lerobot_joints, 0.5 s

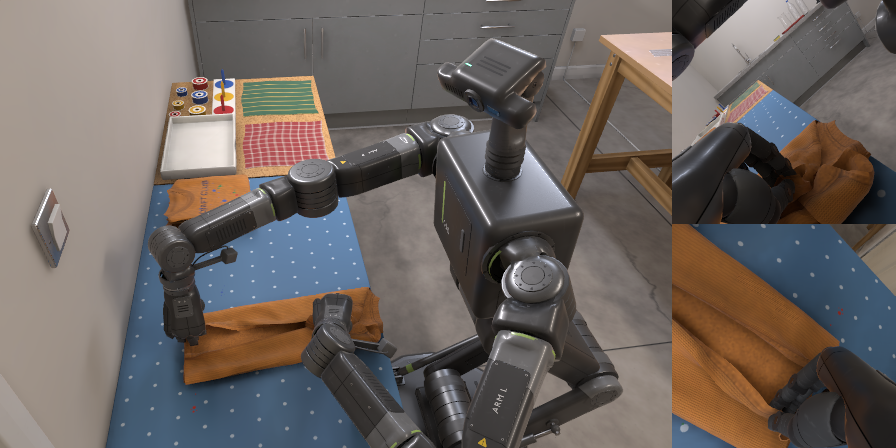R joints 91 -12 -85 15 94 -82 -68, 619 -3 825, 3 -42 -91, -6 90 -42, 0, tips 15 40 125, 21 53 126, 5 53 126, -13 47 121, -28 49 109. L joints 69 53 -80 120 116 -46 -58, 323 45 841, -8 -36 -93, 21 91 -37, 0, tips 17 -49 120, 22 -60 126, 4 -54 124, -13 -51 121, -28 -54 110. Torso joints 223. Base. Camera 455 707 1714, -13 -74 -66, -99 15 2
{"right_j1.pos": 90.6, "right_j2.pos": -12.3, "right_j3.pos": -85.1, "right_j4.pos": 14.5, "right_j5.pos": 93.8, "right_j6.pos": -81.7, "right_j7.pos": -68.2, "right_grip.pos": 0, "right_thumb_x.pos": 15.3, "right_thumb_y.pos": 39.6, "right_thumb_z.pos": 125.4, "right_index_x.pos": 21.1, "right_index_y.pos": 53.3, "right_index_z.pos": 126.4, "right_middle_x.pos": 5.2, "right_middle_y.pos": 53.2, "right_middle_z.pos": 125.6, "right_ring_x.pos": -12.6, "right_ring_y.pos": 47.1, "right_ring_z.pos": 121.5, "right_little_x.pos": -28.1, "right_little_y.pos": 49.0, "right_little_z.pos": 108.7, "left_j1.pos": 69.4, "left_j2.pos": 52.8, "left_j3.pos": -80.3, "left_j4.pos": 119.6, "left_j5.pos": 116.2, "left_j6.pos": -45.6, "left_j7.pos": -57.5, "left_grip.pos": 0, "left_thumb_x.pos": 16.7, "left_thumb_y.pos": -49.4, "left_thumb_z.pos": 119.6, "left_index_x.pos": 21.8, "left_index_y.pos": -60.2, "left_index_z.pos": 126.5, "left_middle_x.pos": 3.9, "left_middle_y.pos": -54.4, "left_middle_z.pos": 123.9, "left_ring_x.pos": -12.6, "left_ring_y.pos": -51.4, "left_ring_z.pos": 121.3, "left_little_x.pos": -27.6, "left_little_y.pos": -53.6, "left_little_z.pos": 109.5, "t1.pos": 223.2, "forward.pos": 0.0, "left.pos": 0.0, "turn_left.pos": 0.0}

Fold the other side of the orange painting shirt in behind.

{"right_j1.pos": 90.6, "right_j2.pos": -12.4, "right_j3.pos": -85.1, "right_j4.pos": 14.4, "right_j5.pos": 93.8, "right_j6.pos": -81.7, "right_j7.pos": -68.3, "right_grip.pos": 0, "right_thumb_x.pos": 19.3, "right_thumb_y.pos": 77.1, "right_thumb_z.pos": 106.5, "right_index_x.pos": 19.1, "right_index_y.pos": 31.0, "right_index_z.pos": 116.2, "right_middle_x.pos": 5.1, "right_middle_y.pos": 43.4, "right_middle_z.pos": 120.8, "right_ring_x.pos": -12.5, "right_ring_y.pos": 46.7, "right_ring_z.pos": 121.2, "right_little_x.pos": -28.0, "right_little_y.pos": 49.0, "right_little_z.pos": 108.7, "left_j1.pos": 69.5, "left_j2.pos": 52.5, "left_j3.pos": -80.4, "left_j4.pos": 119.7, "left_j5.pos": 115.8, "left_j6.pos": -45.5, "left_j7.pos": -57.0, "left_grip.pos": 0, "left_thumb_x.pos": 19.1, "left_thumb_y.pos": -67.6, "left_thumb_z.pos": 109.5, "left_index_x.pos": 19.8, "left_index_y.pos": -38.1, "left_index_z.pos": 117.5, "left_middle_x.pos": 4.9, "left_middle_y.pos": -47.4, "left_middle_z.pos": 120.8, "left_ring_x.pos": -12.6, "left_ring_y.pos": -50.4, "left_ring_z.pos": 121.3, "left_little_x.pos": -27.7, "left_little_y.pos": -52.6, "left_little_z.pos": 109.5, "t1.pos": 223.2, "forward.pos": -0.1, "left.pos": 0.0, "turn_left.pos": 0.0}
